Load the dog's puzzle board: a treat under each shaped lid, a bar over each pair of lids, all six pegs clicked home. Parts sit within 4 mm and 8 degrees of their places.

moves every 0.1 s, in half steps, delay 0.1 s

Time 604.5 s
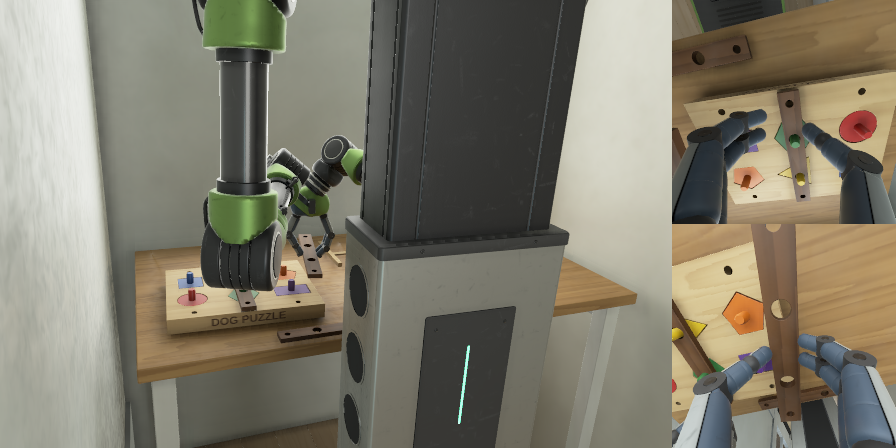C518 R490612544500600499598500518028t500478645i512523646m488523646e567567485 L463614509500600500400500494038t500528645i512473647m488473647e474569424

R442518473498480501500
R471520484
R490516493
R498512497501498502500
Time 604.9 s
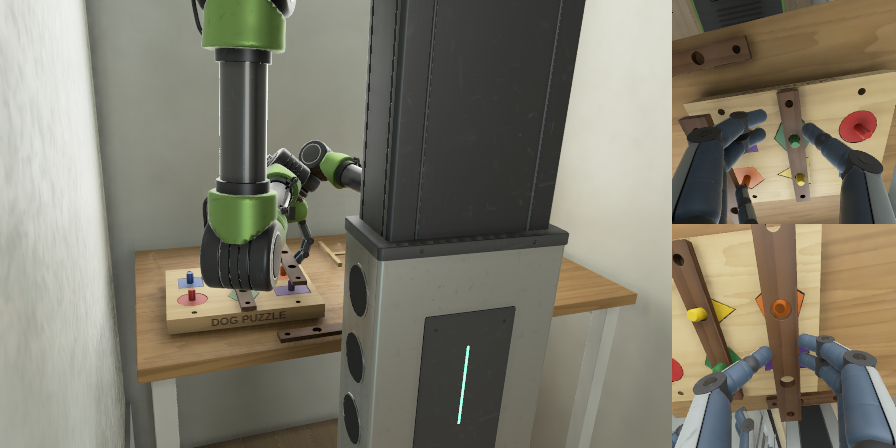C518 R480615540500600498596500529028t500478645i512523646m488523646e560565488 L463614509500600500400500494038t500528645i512473647m488473647e474569424

hold
hold
R502500499
hold
hold
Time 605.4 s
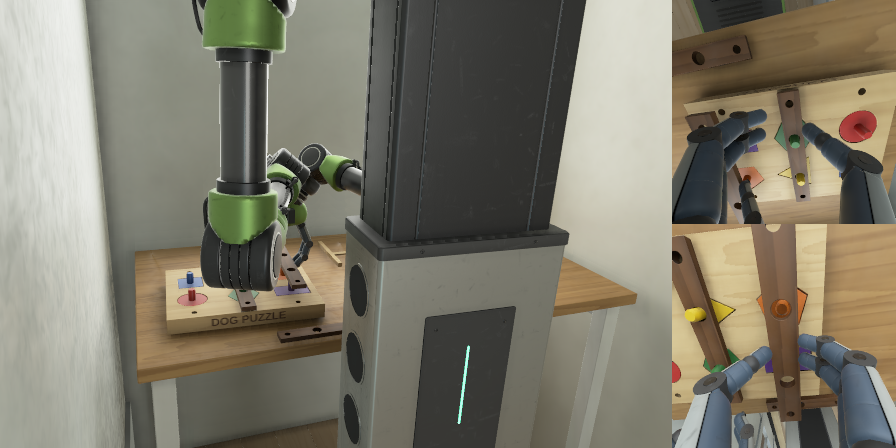C518 R480617540500600499595500530028t500478645i512523646m488523646e560565488 L463614509500600500400500494038t500528645i512473647m488473647e474569424

R503502498499500498500
R504506495
R504512495498500497500
R502520496
R502528496
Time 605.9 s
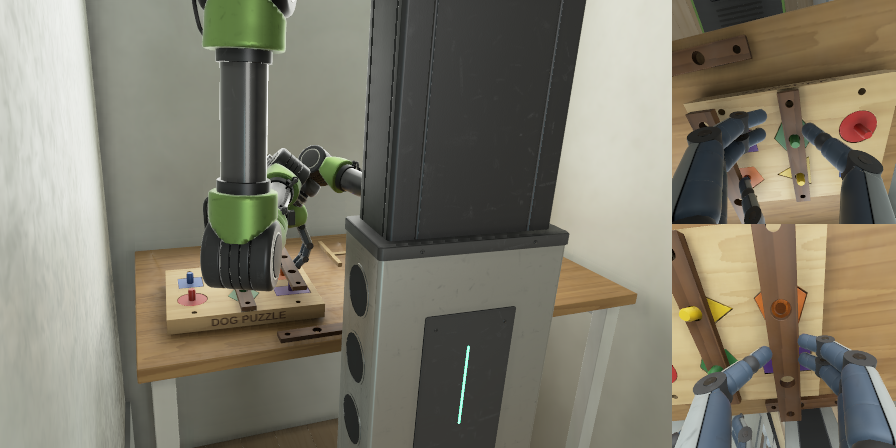C518 R480618540501600498595500530028t500478645i512523646m488523646e560565488 L463614509500600500400500494038t500528645i512473647m488473647e474569424

R500534497
R500534497
R502530499
R502524499
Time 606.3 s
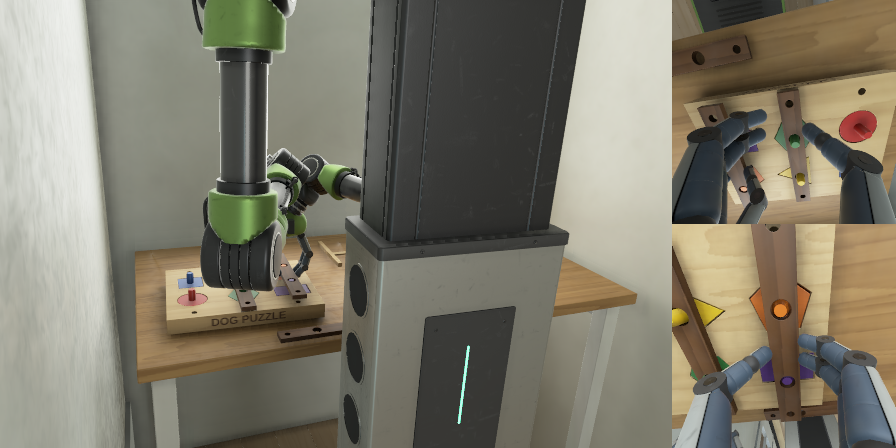C518 R480624539502600498595499530028t500478645i512523646m488523646e560565488 L463614509500600500400500494038t500528645i512473647m488473647e474569424

R502516499
R502510499
hold
hold
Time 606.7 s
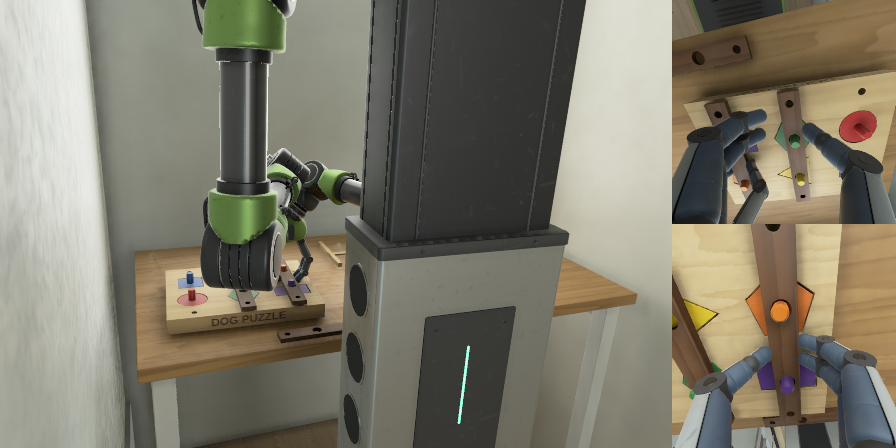C518 R480626539502600498595499530028t500478645i512523646m488523646e560565488 L463614509500600500400500494038t500528645i512473647m488473647e474569424

hold
Rt500504499i500497499m500497499 L508500497500504500500t500502501i500498500m500498500
R502498499t500500501i500499500m500499500 L515500496500510500500
R502492499t500498500i500502500m500502500 L525498494500518500500
R502486499t500497500i500503500m500503500 L537498492500528500500
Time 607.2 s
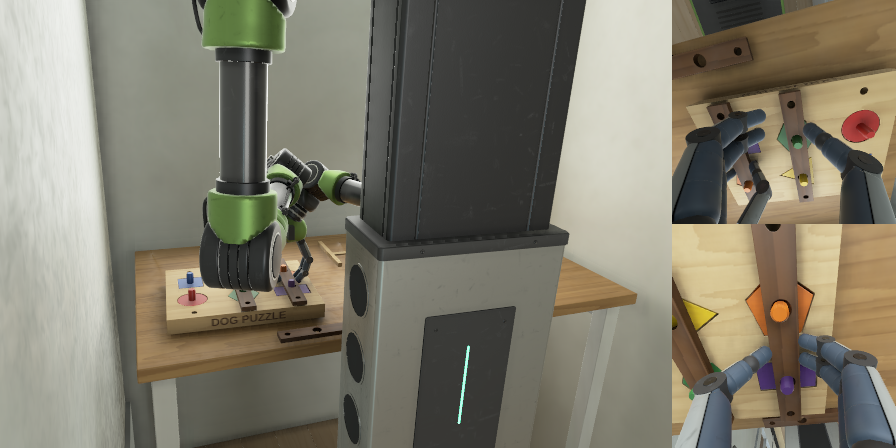C518 R480626539501600498595499530029t500478646i512524646m488524647e560565488 L465614509500600500400500497041t500530646i512472647m488471647e474568424

R507476500t500496499i500504500m500504500 L547498490500536500500
R519470506t500496500m500503500 L555500486500542500500
R544466515500504500500i500501500 L559500486500546500500
R576468528500510500500t500498500 L559502486500548500500
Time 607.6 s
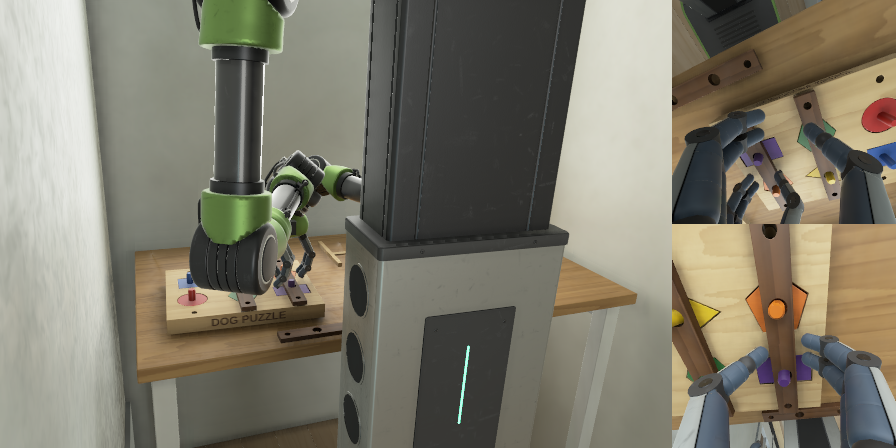C518 R481623540501600498595499530037t500473645i512527646m488527647e560565488 L472614507500600500402500517042t500530646i512471647m488471647e472568421

R604472539500514500500 L560502487502548499500
R624478545502516499500t500499500 L560502487502548499500
R633482548502518499500 L562502486500548497500
R637486550502518499500 L561504484499548498500
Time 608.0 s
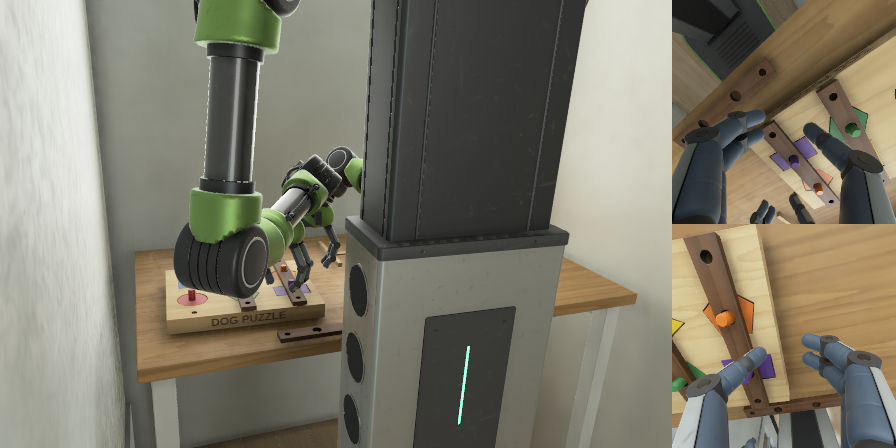C518 R498619546501600498597500523038t500472645i512527646m488527647e567567485 L481615505500600500410500543042t500530646i512471647m488471647e468567417

R638490551502518499500 L559504486500548500500
R638492551502518499500 L559506486500548500500
R638494551502518499500 L559506486500546500500
R637494550502518499500 L559508486500546497500
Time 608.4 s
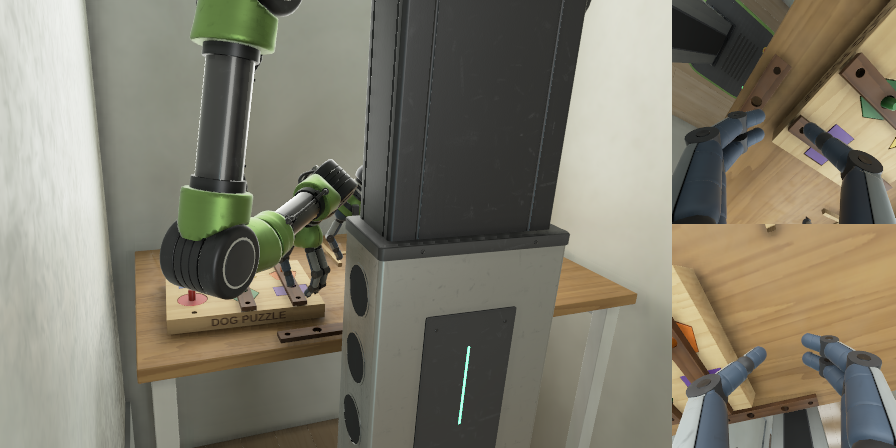C518 R520617555500600498599500512038t500472645i512527646m488527647e574568481 L491615503499600500425500566042t500530646i512471647m488471647e464567416

R637496550502518499500 L559510486500548497500
R638496551502518499500 L559514486500548497500
R638498551502518499500 L559518486500548500500
R638498551502520499500 L559524486500548500500
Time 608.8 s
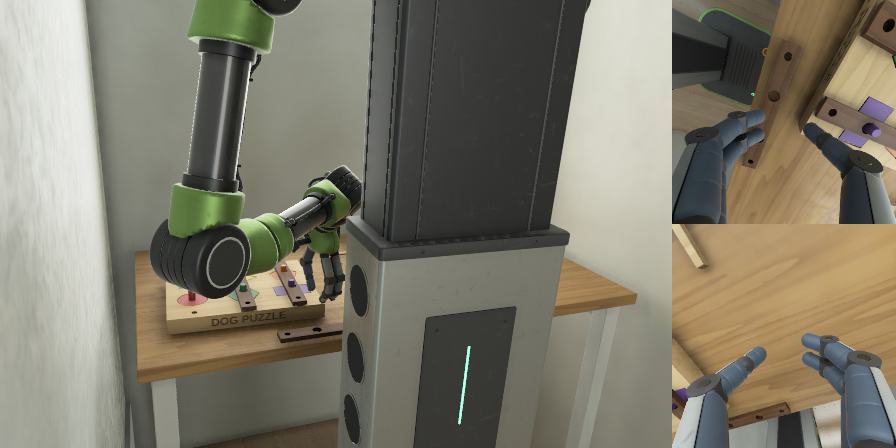C518 R542616563500600499600500502038t500472645i512527646m488527647e578569480 L501617501500600500445500583042t500530646i512471647m488471647e461566416

R638498551502520499500 L550532487500542500500
R640498553500518497500 L537536490502530499500
R638500551500518497500 L524536492500518497500
R638500551502518499500 L511528494
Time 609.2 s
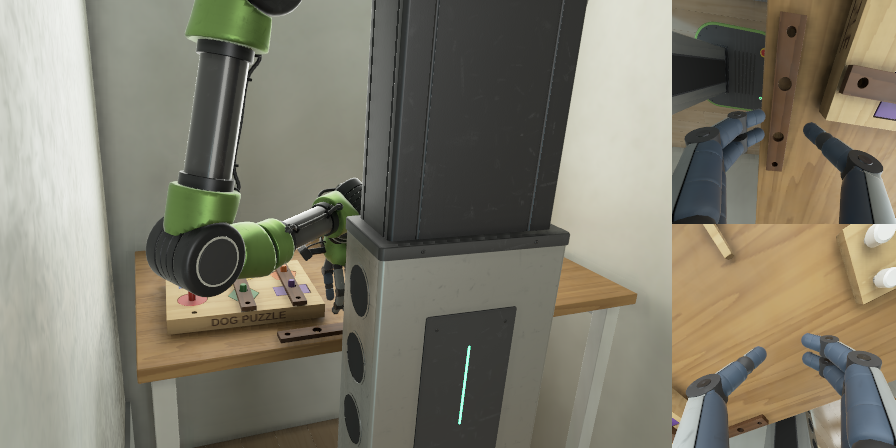C518 R565616572500600499600500491038t500472645i512527646m488527647e580568484 L509622499499600500464500593042t500530646i512471647m488471647e459566418

R638500551502518499500 L505520496
R638500551502518499500 L500512497500502500500
R638500551502518499500 L500508497
R637502550502518499500
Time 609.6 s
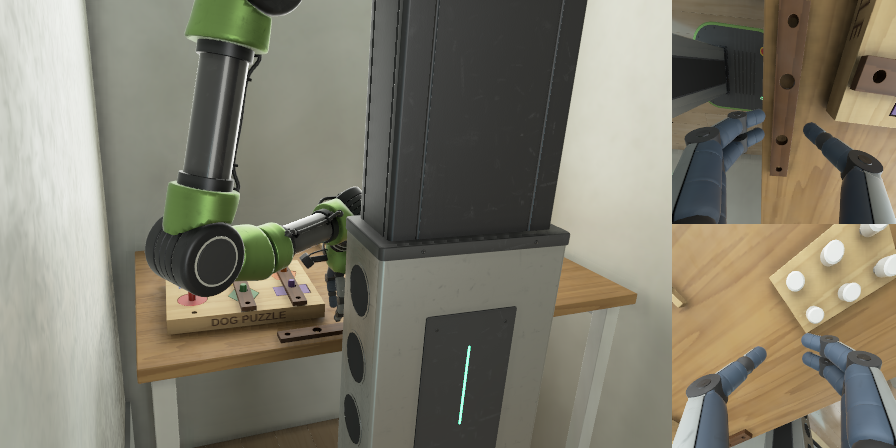C518 R587617580499600500598501481038t500472645i512527646m488527647e585566492 L510626499500600500467500594042t500530646i512471647m488471647e458566418

R636504548502518499500
R633506548500518497500 L499500498
R617510543502516499500
R592512533502512499500
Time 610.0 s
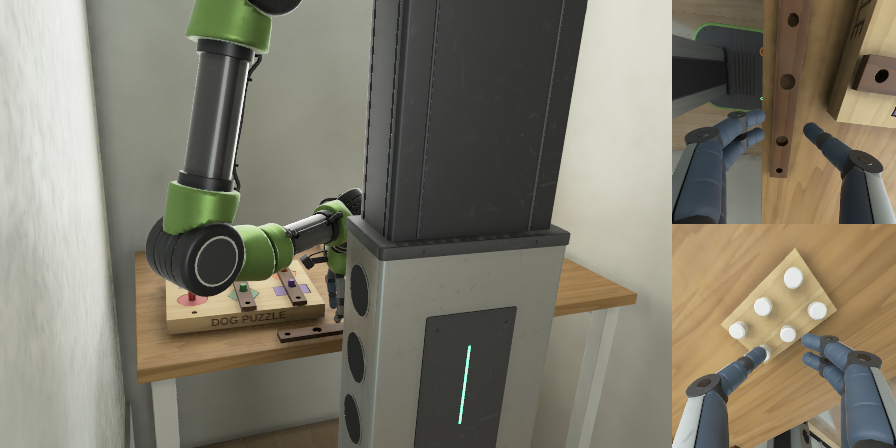C518 R609618589499600500596501471038t500472645i512527646m488527647e593563502 L510626499500600500467500594042t500530646i512471647m488471647e458566418

R560516520502508499500
R533516510
R512514503
R502510499
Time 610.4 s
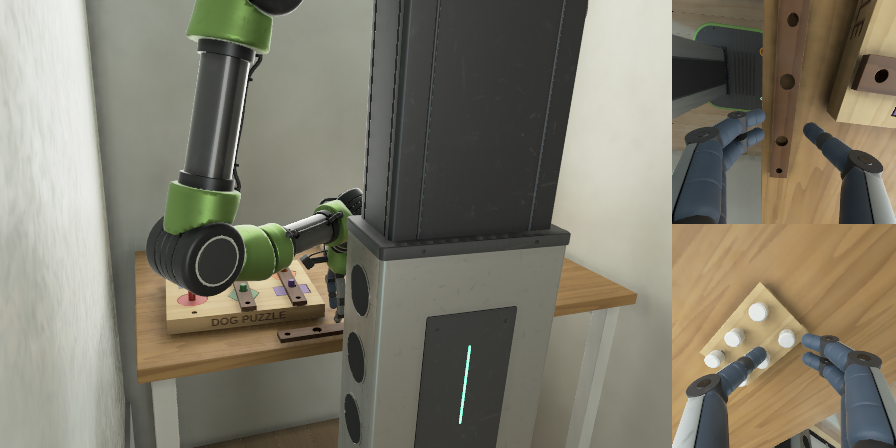C518 R620621592499600500594501467038t500472645i512527646m488527647e599559509 L510626499500600500467500594042t500530646i512471647m488471647e458566418

R499506498
hold
hold
hold
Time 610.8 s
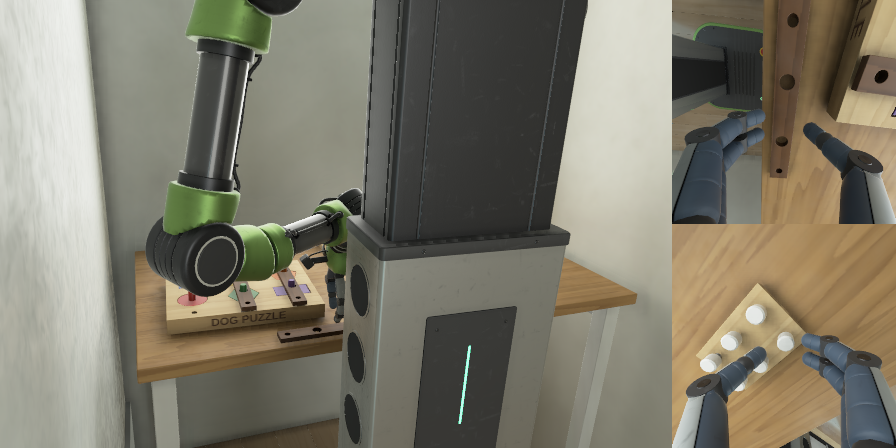C518 R620622593500600501594500467038t500472645i512527646m488527647e599559509 L510626499500600500467500594042t500530646i512471647m488471647e458566418

hold
L499502498
L499508498500498497500
L500518497502498496500
L500528497
L500534497
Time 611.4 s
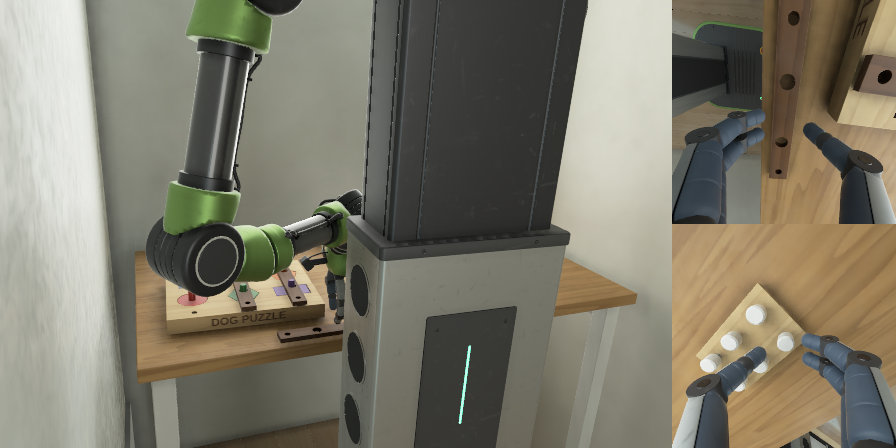C518 R620622593500600501594500467038t500472645i512527646m488527647e599559509 L510628499501600500466500594042t500530646i512471647m488471647e458566417

L499536498
L499532498
L499526498
L499516498
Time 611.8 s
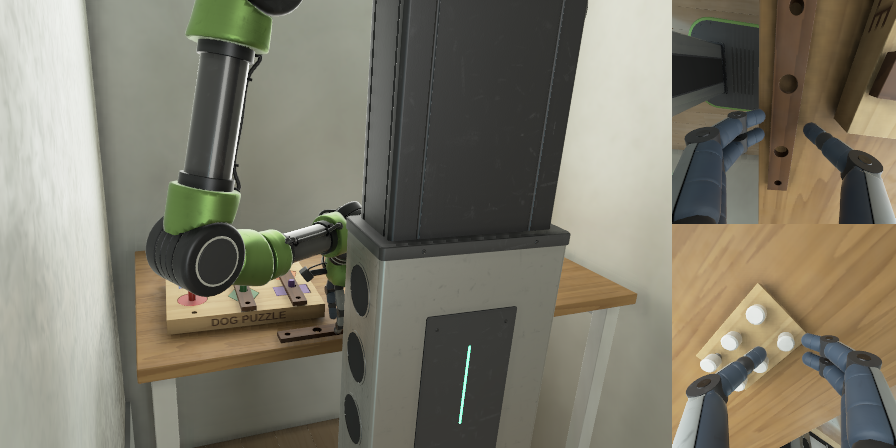C518 R620622593500600501594500467038t500472645i512527646m488527647e599559509 L510633499501600500466500594042t500530646i512471647m488471647e459566418

L499510498
L499506498
hold
hold
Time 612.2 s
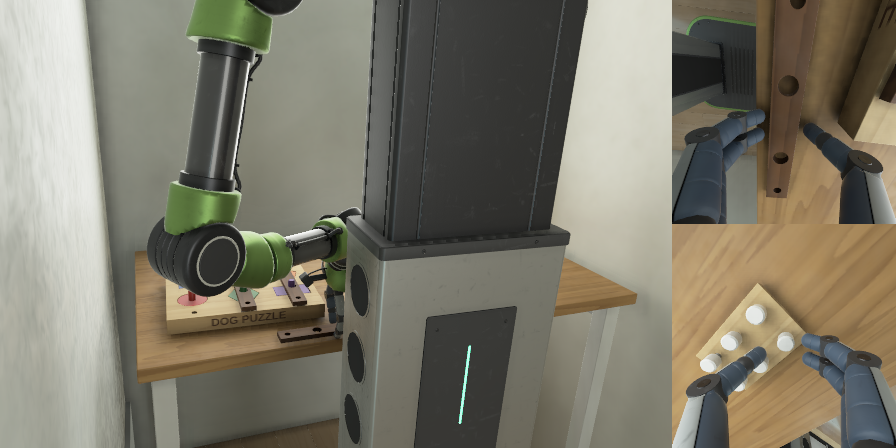C518 R620622593500600501594500467038t500472645i512527646m488527647e599559509 L510635499502600501466500594042t500530646i512471647m488471647e459566418

hold
Lt500494500i500505500m500505500
L498502497
Lm500505500
Lt500494500i500505500m500505500
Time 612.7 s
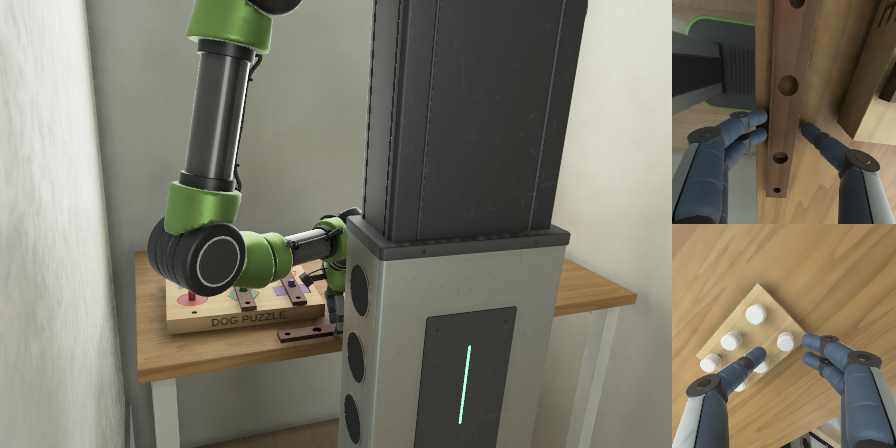C518 R620622593500600500594500467038t500472645i512527646m488527647e599559509 L510635499502600501466500594035t500527646i512474647m488475647e459566418

Lt500494500i500505500m500505500
Lt500494500i500505500m500505500
Lt500498499i500501500m500501500
Lt500495498i500502499m500503499
L498498497t500491497i500505498m500505498
L498490497m500506498
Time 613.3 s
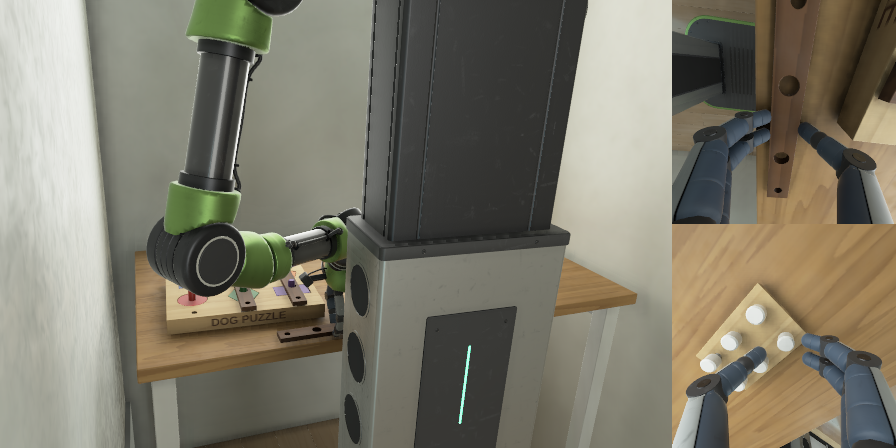C518 R620622593500600501594500467038t500472645i512527646m488527647e599559509 L510635499502600501466500594029t500524646i512478647m488478647e459566418

L496478498
L496464498500498500500
L484446502500492500500
L468430507500482500500
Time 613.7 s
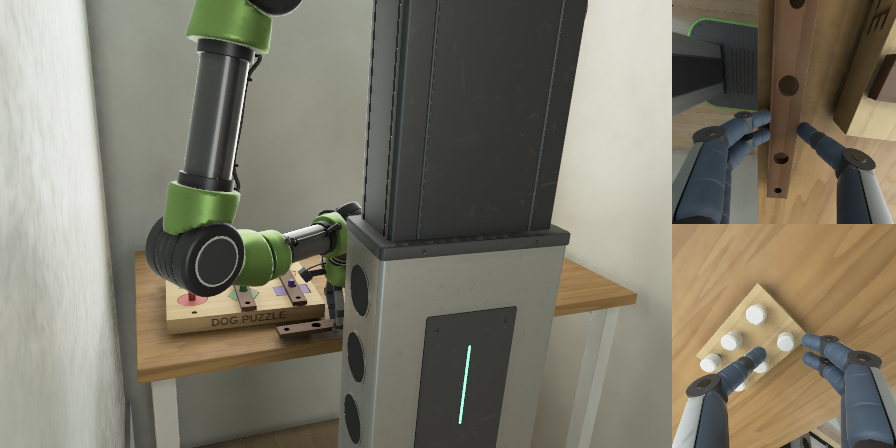C518 R620622593500600501594500467038t500472645i512527646m488527647e599559509 L509632499502600501466500594028t500523645i512478646m488478647e458566417

L445422514500472500500
L428428517500462500500
L416440521498456501500
L410454523498452501500
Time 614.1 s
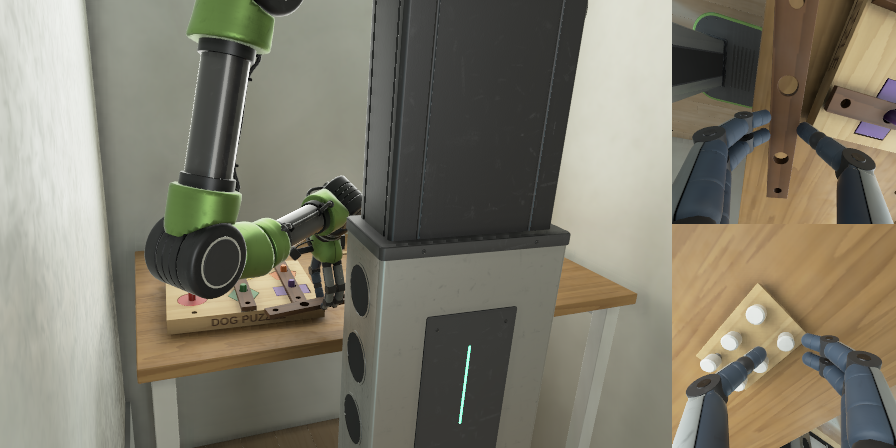C518 R620622593500600501594500467038t500472645i512527646m488527647e599559509 L501620502502600501451500587028t500523645i512478646m488478647e460565415

L409464526500452503500
L409472526500452503500
L410478523500452503500
L410482523501452502500
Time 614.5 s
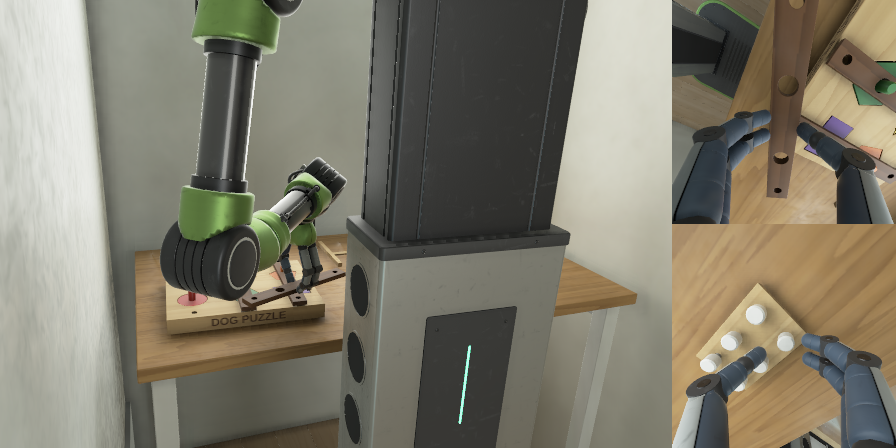C518 R620622593500600501594500467038t500472645i512527646m488527647e599559509 L486614506501600500430501571028t500523645i512478646m488478647e465566413

L408486524501450502500
L408488524501450502500
L408490524500450503500
L408492524498452501500
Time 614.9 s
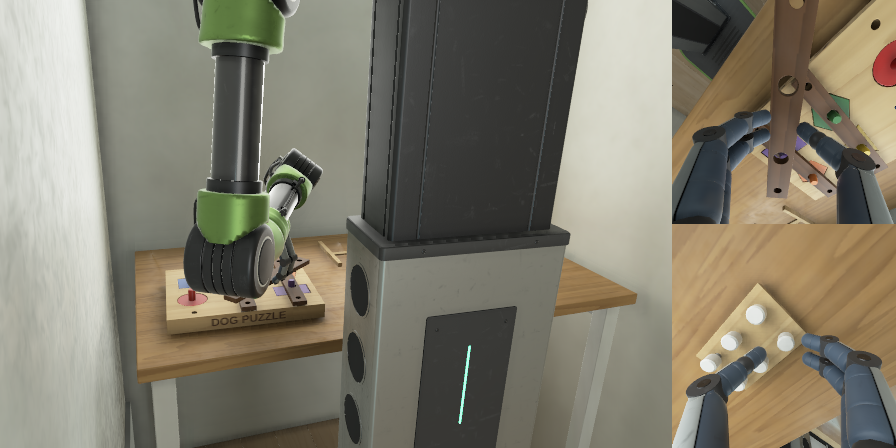C518 R620622593500600501594500467038t500472645i512527646m488527647e599559509 L471612510501600501413501549028t500523645i512478646m488478647e471567416

L408494524498452501500
L408496524500452503500
L409498526500452503500
L410498523501452502500
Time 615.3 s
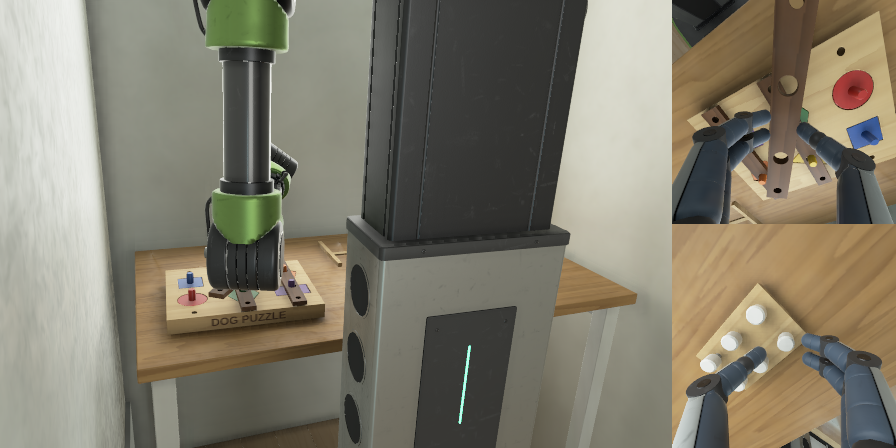C518 R620622593500600501594500467038t500472645i512527646m488527647e599559509 L457611515501600500403501524028t500523645i512478646m488478647e475568423

L410498523501452502500
L408500524501452502500
L408502524500452503500
L411506524498452501500
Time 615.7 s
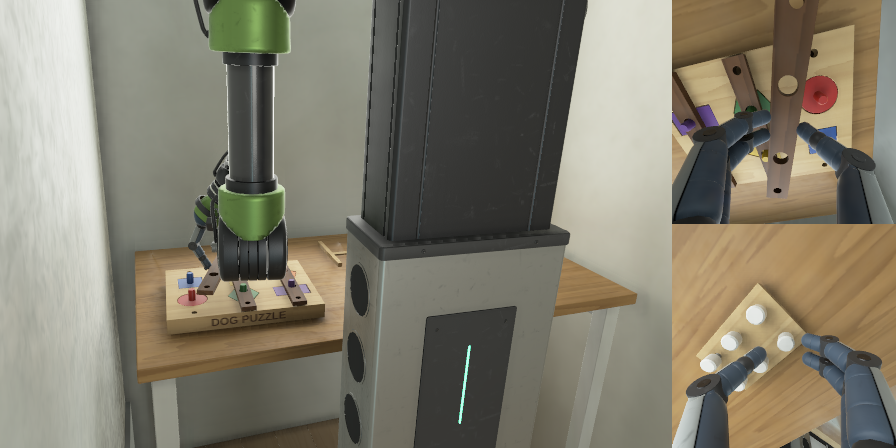C518 R620622593500600501594500467038t500472645i512527646m488527647e599559509 L442611519500600501400500497028t500523645i512478646m488478647e475569433

L420512520498456501500
L435518516501466502500
L454520509501476502500
L475518504
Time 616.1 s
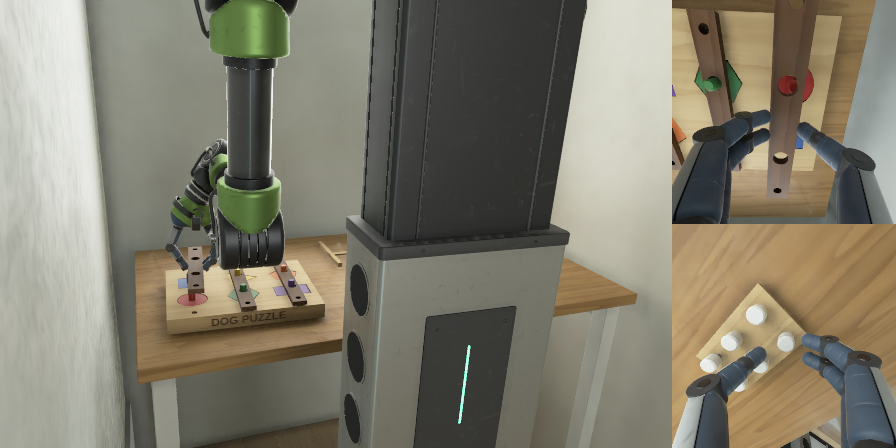C518 R620622593500600500594500467038t500472645i512527646m488527647e599559509 L430614523500600500403500474028t500523645i512478646m488478647e472569444

L490514500
L499512498
hold
hold
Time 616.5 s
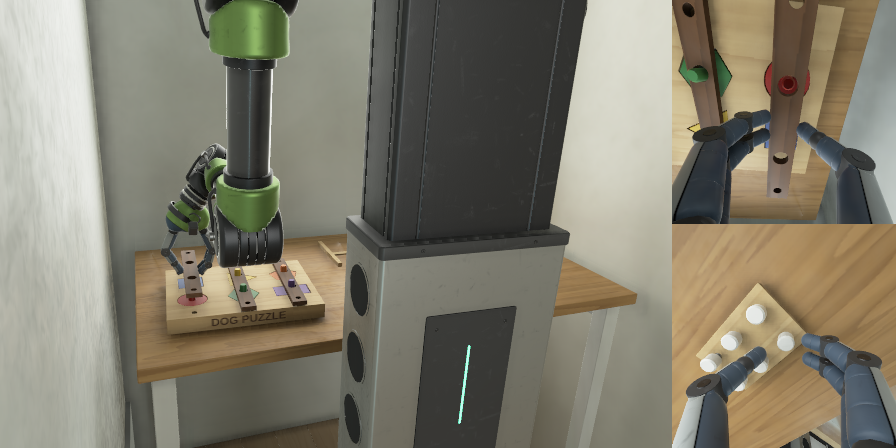C518 R620622592500600501594500467038t500472645i512527646m488527647e599559509 L428616523500600501405500470028t500523645i512478646m488478647e472569446

L499500498
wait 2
R500502497t500505500i500495500m500495500 L499502498
R500506497499502498500 L497506500
R500514497m500495500 L497512502
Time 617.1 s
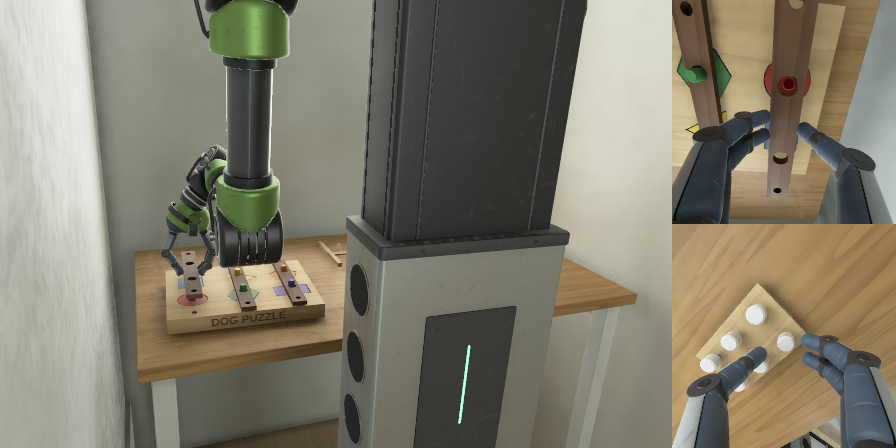C518 R620622593500600500594500467035t500474645i512525646m488526647e599559509 L428617523500600501404500470028t500523645i512478646m488478647e472569446

R499518498t500503499m500497499 L497522502502502499500
R499520498t500501500i500501500m500499500 L497530500
R499516498i500499500 L499534498
R499512498 L500534497
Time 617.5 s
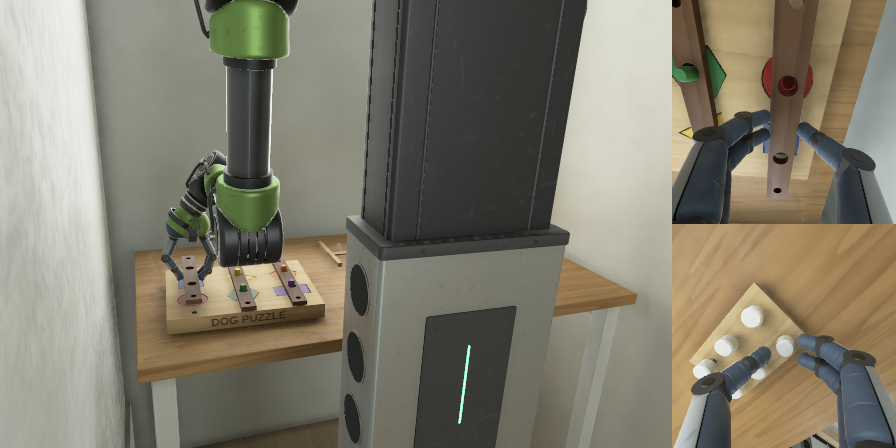C518 R620626593500600500594499466028t500477645i512523646m488522646e599558509 L427621524500600501404500471028t500523645i512478646m488478647e472569446

R499506498 L500530497
R499504498 L500524497
L499516498
L499510498
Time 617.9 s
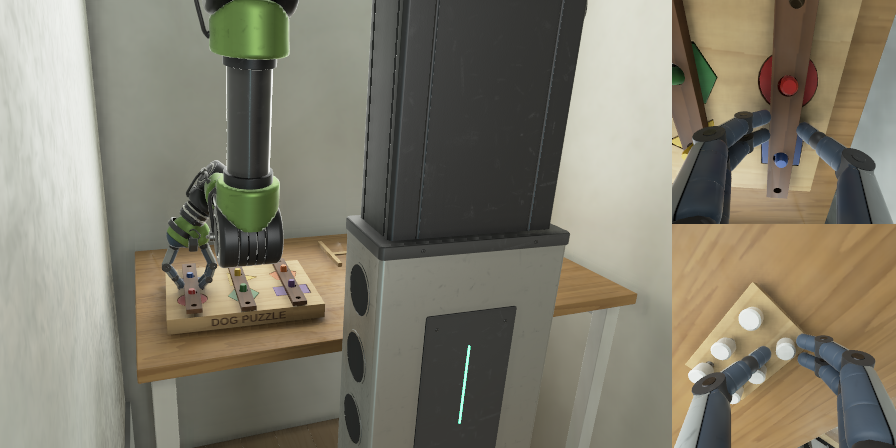C518 R620627593500600500594499466028t500477645i512522646m488522647e599558509 L427625524500600501404500471028t500523645i512478646m488478647e472569446

hold
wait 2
Rt500504500i500496500m500496500 Lt500494498i500504499m500505499
Rt500505500m500495500 Lt500498500i500501500m500502500
R499500498i500496500m500495500 L499496496t500501500i500499500m500499500
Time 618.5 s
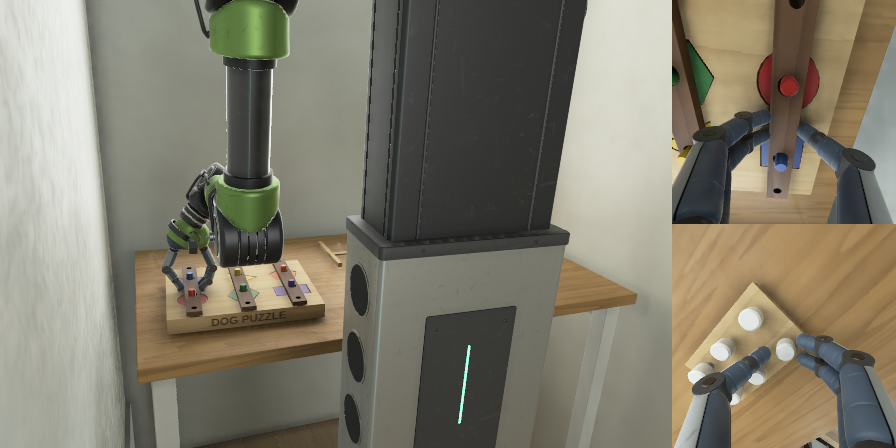C518 R620627593500600500594500466027t500478645i512521646m488522647e599558510 L427626524500600501404500471028t500523645i512478646m488478647e472569446

Rt500505500i500495500m500495500 L499490496t500502500i500498500m500498500
Rt500505500m500495500 L499484496t500503500i500497500m500497500
Ri500495500m500495500 L498472497t500504500i500496500m500496500
R500496497t500499500i500501500m500498500 L496460495t500504500i500497500
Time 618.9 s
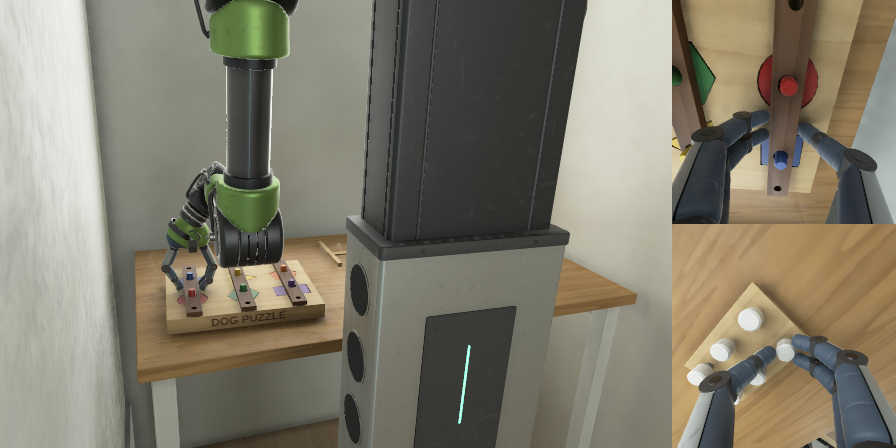C518 R620628593500600500594499466016t500483645i512516647m488516647e599558510 L427625524500600501404500471032t500525646i512476647m488476647e472569446

R500490497t500506497i500495498m500495498 L486444485
R500482497t500513494i500491496m500491496 L476434471498502501500
R498466497t500518492i500487495m500487494 L459442448498506501500
R492452496 L447456432498508501500
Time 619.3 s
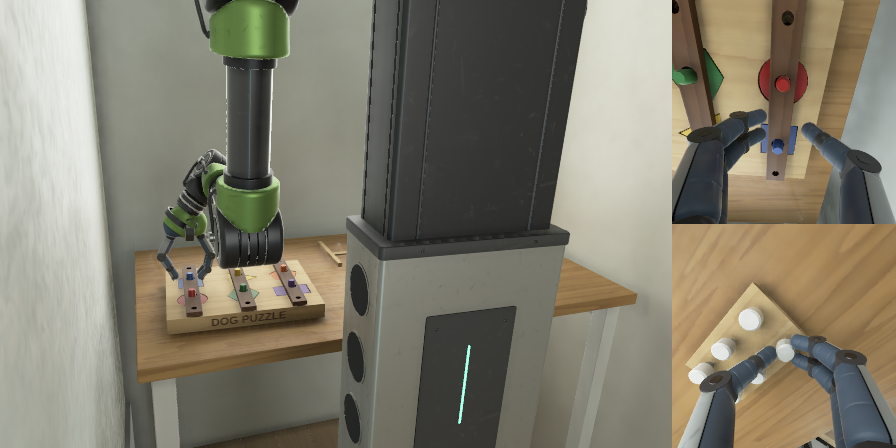C518 R620627593501600500594499466013t500485645i512515646m488515647e599558509 L426617522500600501404500471038t500528646i512473647m488473647e472569445

R471436492 L445478434498508501500
R446428488t500515494 L454494445
R411436482 L470506463500504500500
R386448478 L482512479
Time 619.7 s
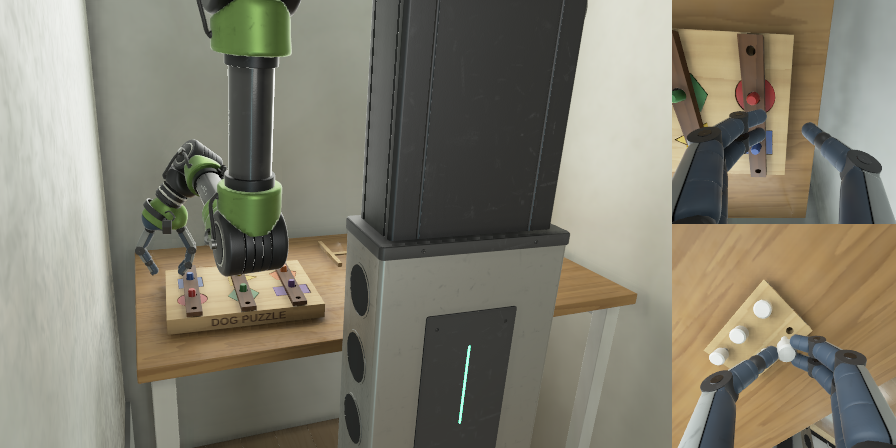C518 R616618592501600500594500466012t500486644i512515646m488515646e597560507 L418612512500600501403500475039t500529646i512473647m488473647e473569440

R368466474 L492510489
R361478471 L496506495
R358488471
R358494471500502503500
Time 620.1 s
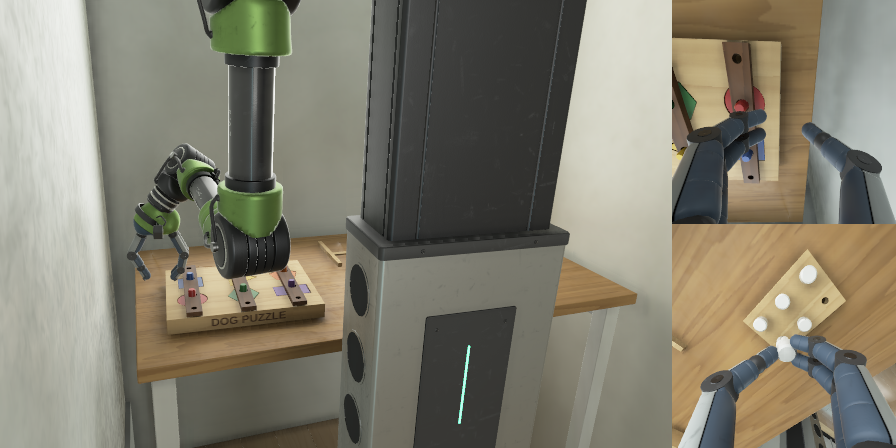C518 R597611589501600500594499466012t500486644i512515646m488515646e589564500 L415614510500600501403500476039t500529646i512473647m488473647e474569438

R358496471
R358498471
R358498471
R358498471
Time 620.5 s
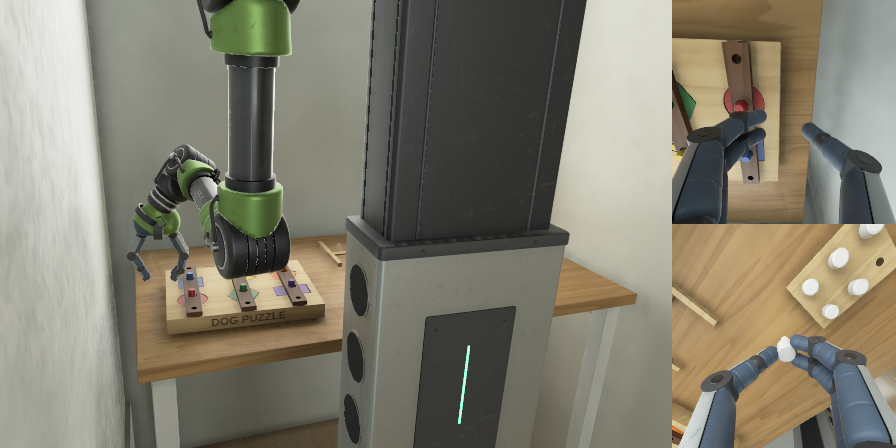C518 R574610584501600500594499466012t500486644i512515646m488515646e582566493 L415614510500600501403500476039t500529646i512473647m488473647e474569438

R358498471
R360498470
R360500470 L502498499
R360500473
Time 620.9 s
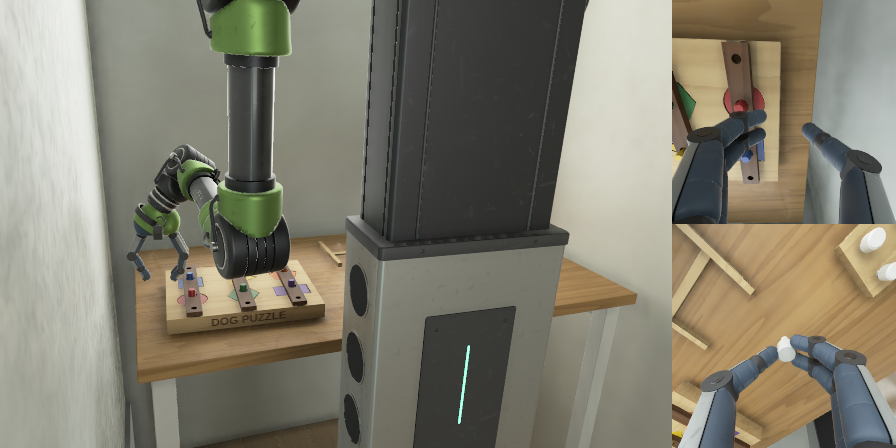C518 R550610580501600500594499465012t500486644i512515646m488515646e578567489 L415614510500600501403500476039t500529646i512473647m488473647e474569438

R360498473
R358498471
R358498471
R358500471
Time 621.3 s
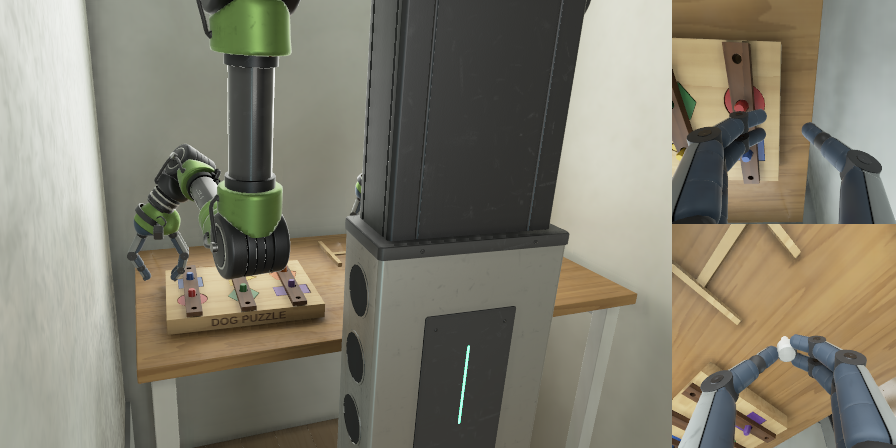C518 R527610576501600500594499465012t500486644i512515646m488515646e573567490 L416614510500600501403500476039t500529646i512473647m488473647e474569438

R358500471
R358500471501502502500 L502500499
R360502470
R361502471
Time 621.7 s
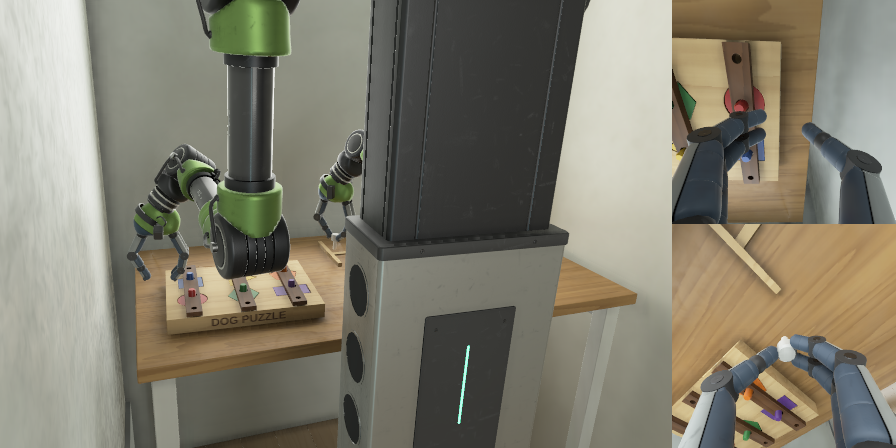C518 R504611572501600500594499465012t500486644i512515646m488515646e566565493 L415614510500600501403500476039t500529646i512473647m488473647e474569438

R364504472
R371508474
R396512478
R425514484
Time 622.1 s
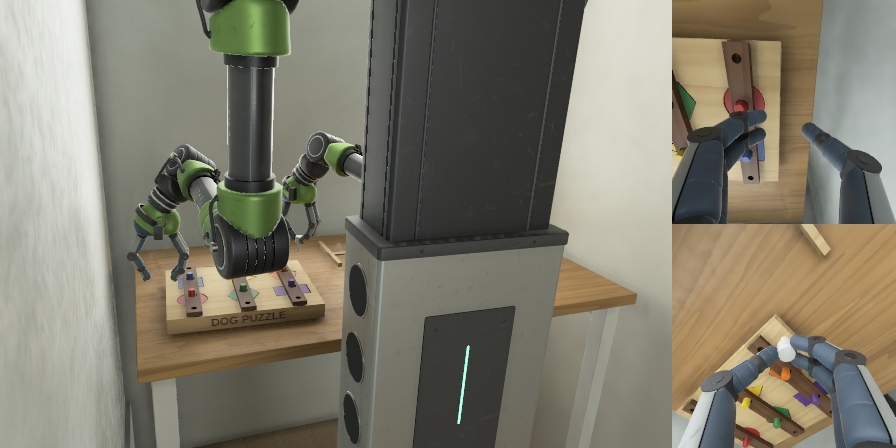C518 R482612568501600500594499465012t500486644i512515646m488515646e555562497 L416614510500600501403500476039t500529646i512473647m488473647e474569438

R457516490
R481516494
R495512496
R500508497
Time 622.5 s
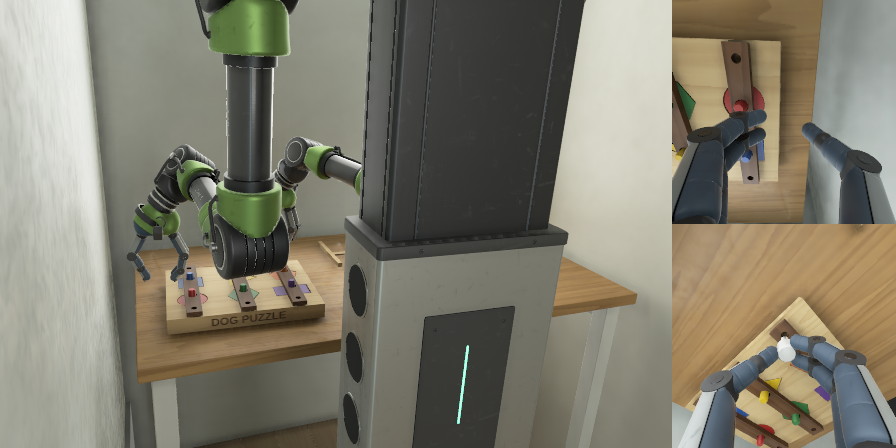C518 R472614566500600500594500465012t500486644i512515646m488515646e550559499 L415614510500600501403500476039t500529646i512473647m488473647e474569438

R502504499
R502502499500500500500
hold
hold
